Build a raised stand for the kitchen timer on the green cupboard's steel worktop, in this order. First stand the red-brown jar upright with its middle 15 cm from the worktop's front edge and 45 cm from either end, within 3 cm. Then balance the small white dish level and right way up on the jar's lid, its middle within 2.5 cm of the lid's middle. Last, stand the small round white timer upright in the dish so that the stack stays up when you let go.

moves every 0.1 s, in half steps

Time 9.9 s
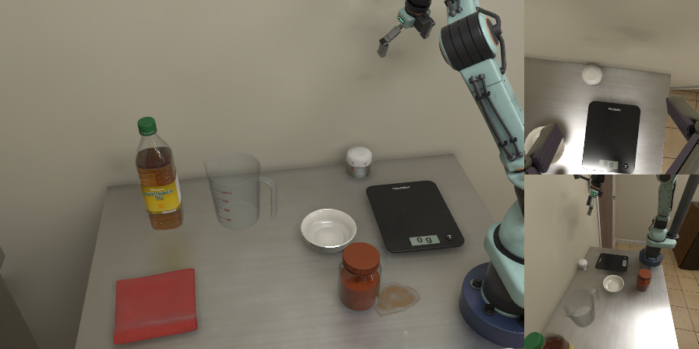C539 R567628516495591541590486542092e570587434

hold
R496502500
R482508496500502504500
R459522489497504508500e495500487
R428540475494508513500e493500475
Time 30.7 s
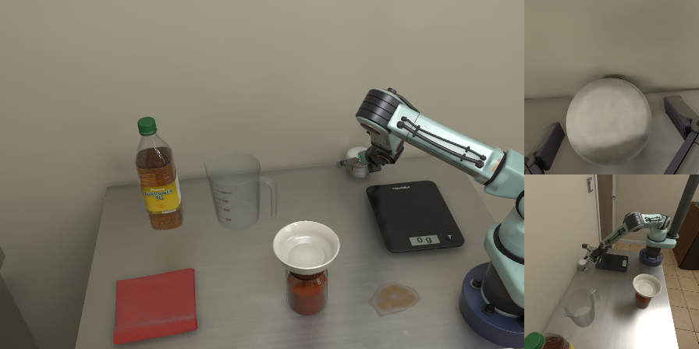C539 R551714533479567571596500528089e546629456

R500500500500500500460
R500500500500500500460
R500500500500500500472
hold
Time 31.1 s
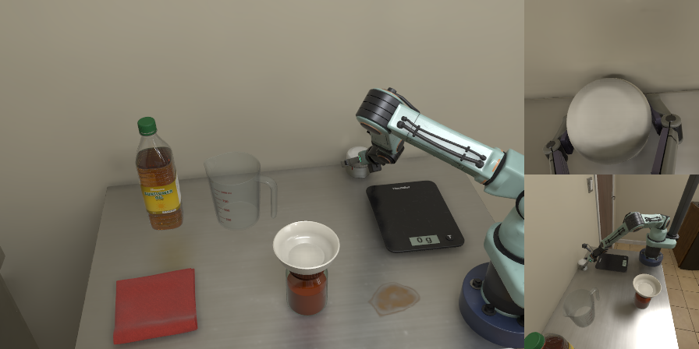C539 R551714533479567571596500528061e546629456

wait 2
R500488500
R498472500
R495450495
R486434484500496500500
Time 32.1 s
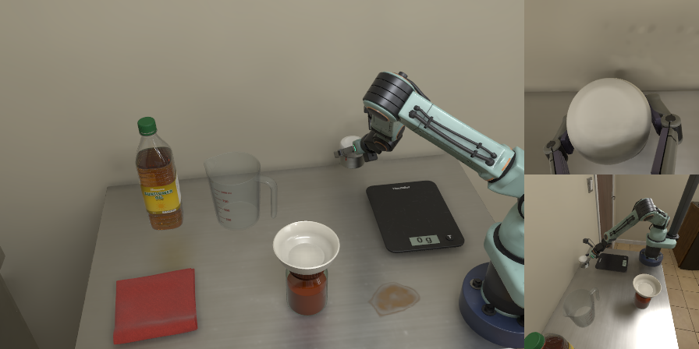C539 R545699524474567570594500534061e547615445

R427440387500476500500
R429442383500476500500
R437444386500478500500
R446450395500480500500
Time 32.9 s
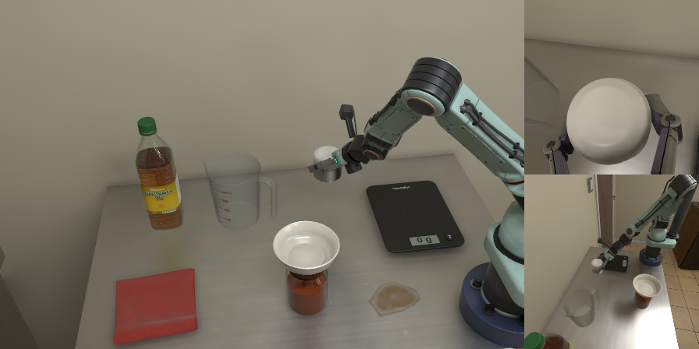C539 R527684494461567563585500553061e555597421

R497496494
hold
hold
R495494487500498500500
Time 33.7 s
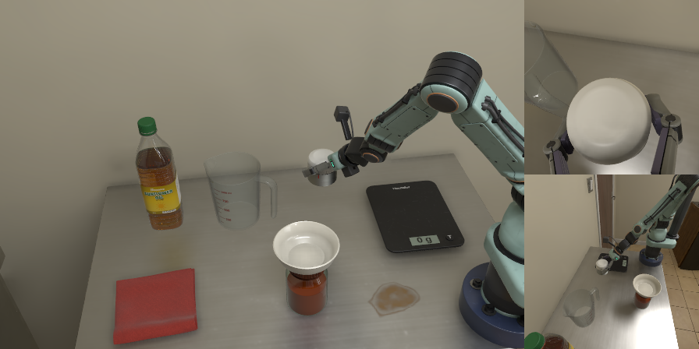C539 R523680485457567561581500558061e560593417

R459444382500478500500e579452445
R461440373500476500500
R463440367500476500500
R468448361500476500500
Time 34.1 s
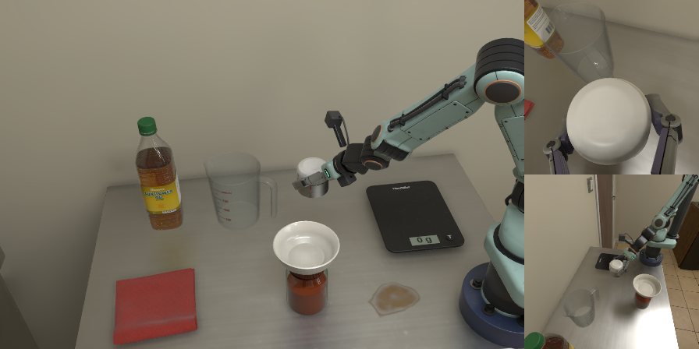C539 R517670465450567555573500568061e573586409

R472458358500476500500
R477476354498474500500
R481494357498476500500
R486520376500478500500
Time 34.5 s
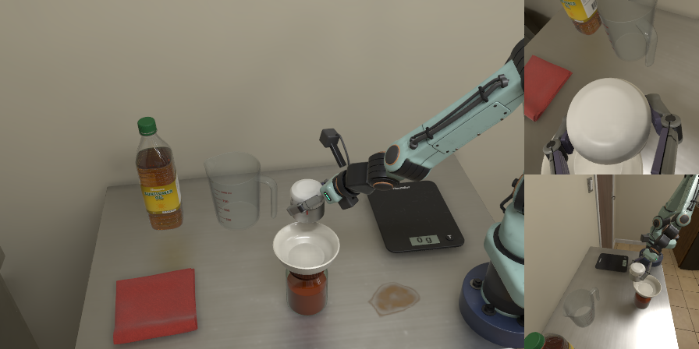C539 R513666445444567548565500576061e583582405

R490542400500484502500
R495560437500490500500
R498566466
R500560486
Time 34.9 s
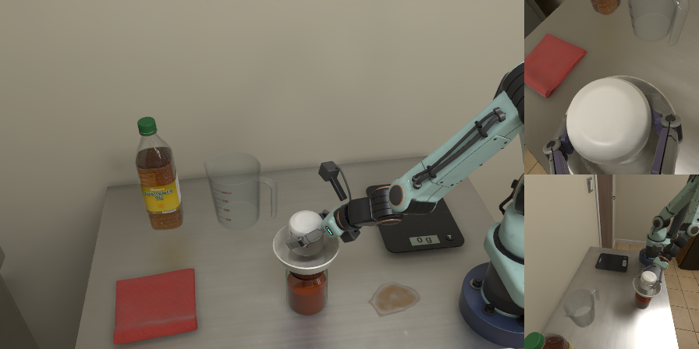C539 R512675431440567544559500581061e579586397

R500548496
R502534500
R502522500
R500514500
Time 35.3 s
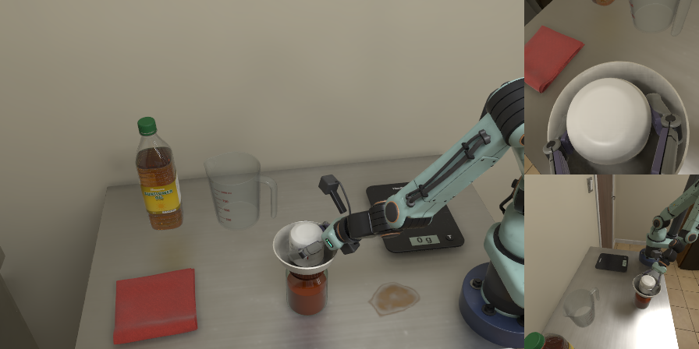C539 R512681431440567544559500581061e574590392

R500508500500500500510
hold
hold
hold
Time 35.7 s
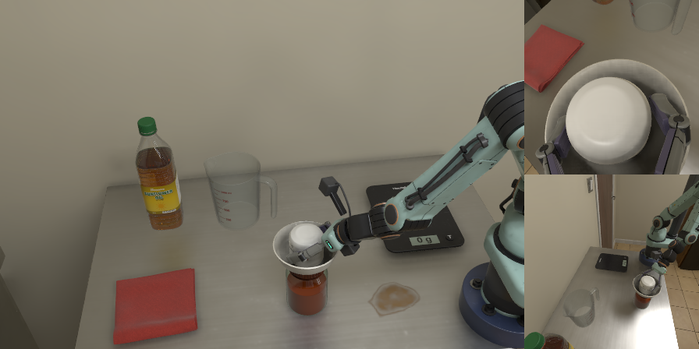C539 R512682431440567544559500581071e574591392

hold
hold
hold
hold
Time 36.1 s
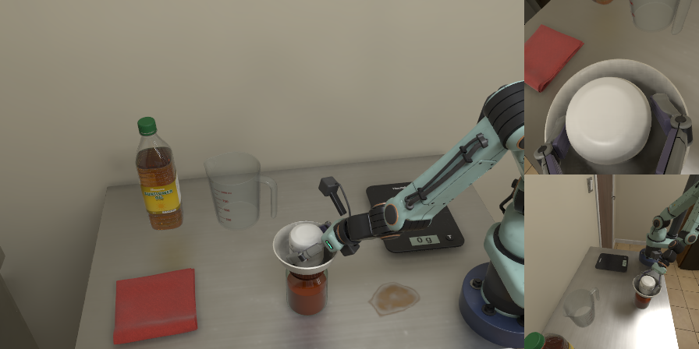C539 R512682431440567544559500581071e573591392

R502492498
R506480497
R511462493
R516446488500498500508
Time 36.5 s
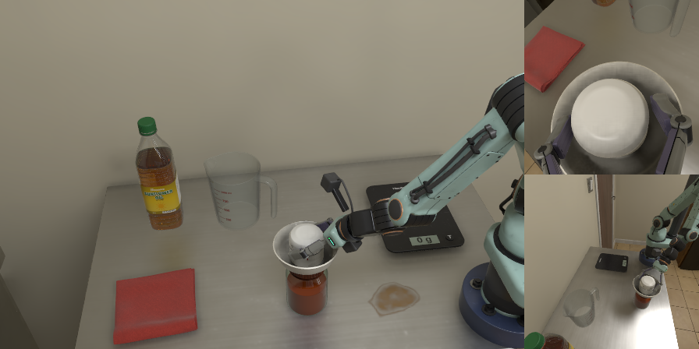C539 R513678431440567544559500581071e576589393

R524428481
R533414474500500500517
R542408471
R546410469500500500506
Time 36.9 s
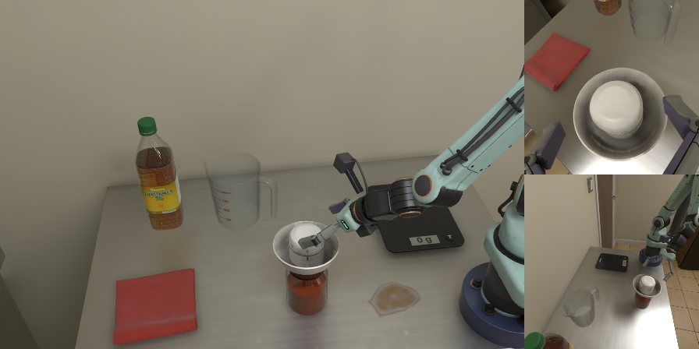C539 R518665426440567543558500581090e589581403

R539426474
R530444481
R517466490
hold
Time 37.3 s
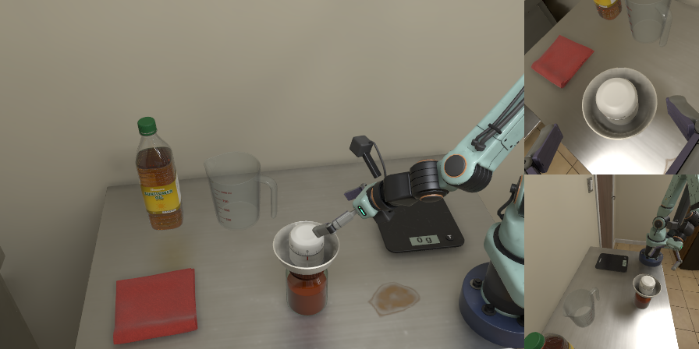C539 R523656424440567543558500581092e598577414

hold
hold
hold
hold
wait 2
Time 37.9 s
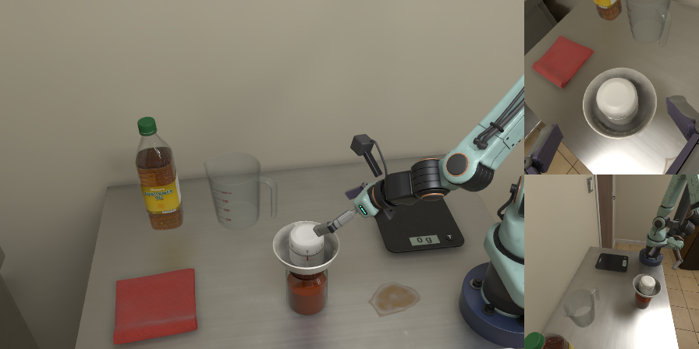C539 R523656423440567543558500581092e599577415

hold
hold
hold
hold
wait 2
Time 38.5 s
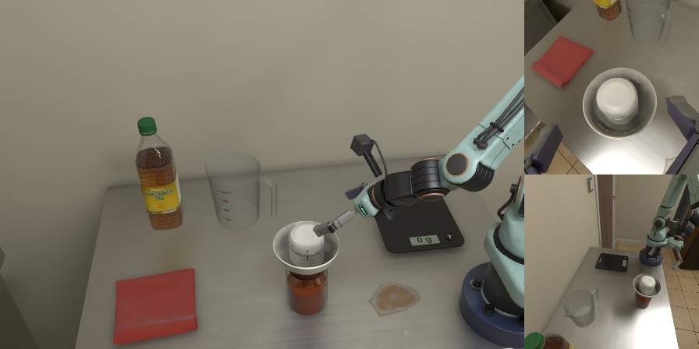C539 R523656423440567543558500581092e599577415

hold
hold
hold
hold
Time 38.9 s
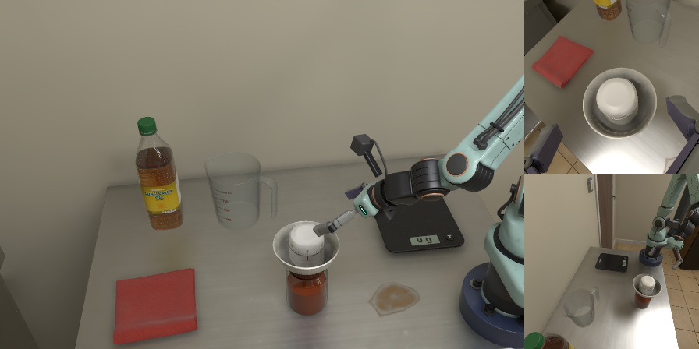C539 R523656423440567543558500581092e599577415

done
